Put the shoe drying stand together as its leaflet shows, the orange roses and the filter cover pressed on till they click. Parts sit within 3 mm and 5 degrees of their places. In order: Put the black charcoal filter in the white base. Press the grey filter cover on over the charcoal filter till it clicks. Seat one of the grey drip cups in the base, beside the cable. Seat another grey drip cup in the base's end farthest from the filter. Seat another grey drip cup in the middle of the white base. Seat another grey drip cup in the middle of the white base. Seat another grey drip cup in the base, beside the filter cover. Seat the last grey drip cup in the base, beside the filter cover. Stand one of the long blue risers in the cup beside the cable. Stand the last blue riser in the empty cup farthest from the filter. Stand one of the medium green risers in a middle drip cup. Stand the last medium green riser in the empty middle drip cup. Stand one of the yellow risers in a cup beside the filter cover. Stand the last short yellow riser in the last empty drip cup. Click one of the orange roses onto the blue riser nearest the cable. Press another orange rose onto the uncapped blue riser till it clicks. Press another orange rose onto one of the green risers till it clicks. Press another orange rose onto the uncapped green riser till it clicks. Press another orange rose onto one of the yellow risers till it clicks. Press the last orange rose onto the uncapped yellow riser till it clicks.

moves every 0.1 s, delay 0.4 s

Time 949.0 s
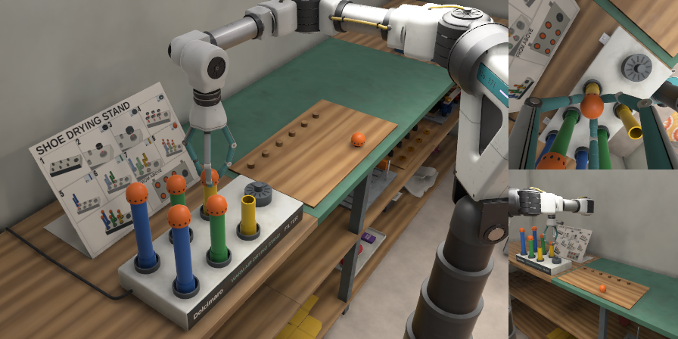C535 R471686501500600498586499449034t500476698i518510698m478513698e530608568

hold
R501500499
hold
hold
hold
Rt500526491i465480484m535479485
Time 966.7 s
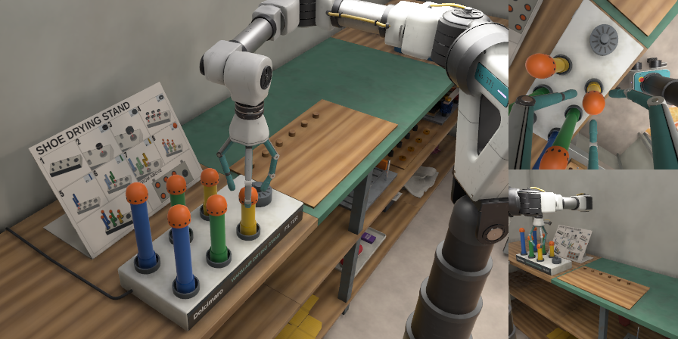C535 R493681483499600498586500450076t500455700i538522700m462522700e528602566

R549480490
R544487491
R534491493
R521496496
hold
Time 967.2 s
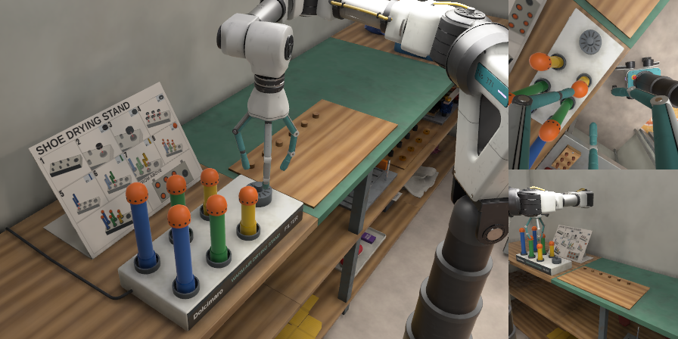C535 R506666480498600498586500449079t500454700i540523700m460523700e529595567

hold
hold
R501500499
hold
hold
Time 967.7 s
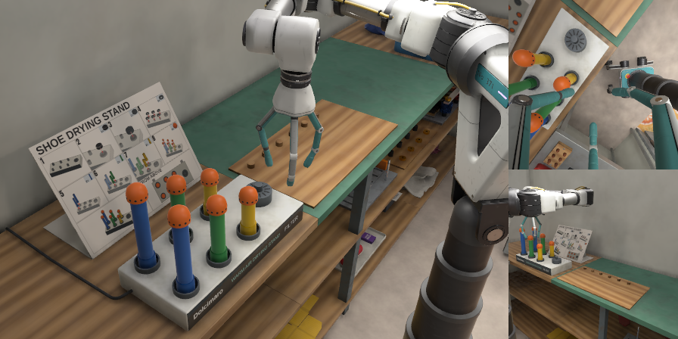C535 R515664478499600498586500450079t500454700i540523700m460523700e529594567

hold
R501500498
hold
hold
hold
R501500499
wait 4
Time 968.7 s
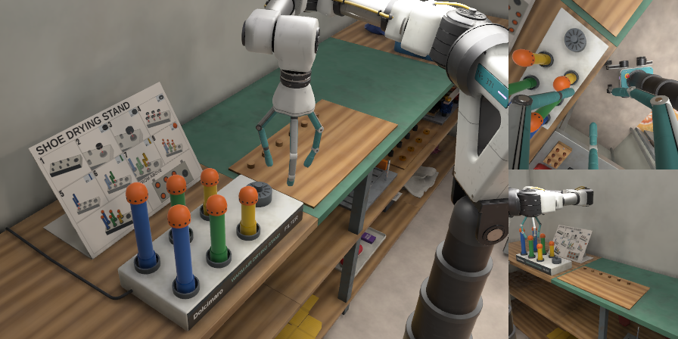C535 R515663478499600498586500450079t500454700i540523700m460523700e529594566

hold
hold
hold
hold
hold
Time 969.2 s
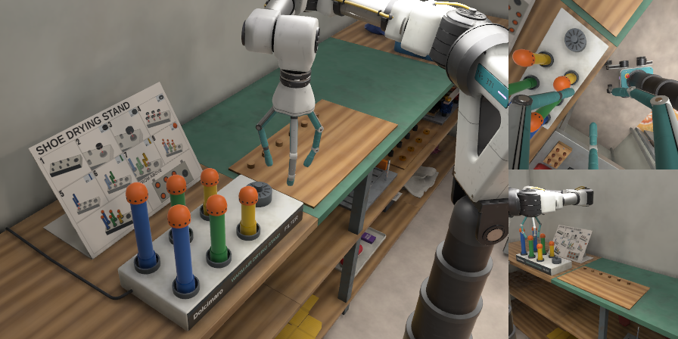C535 R515663478499600498586500450079t500454700i540523700m460523700e529594566

done
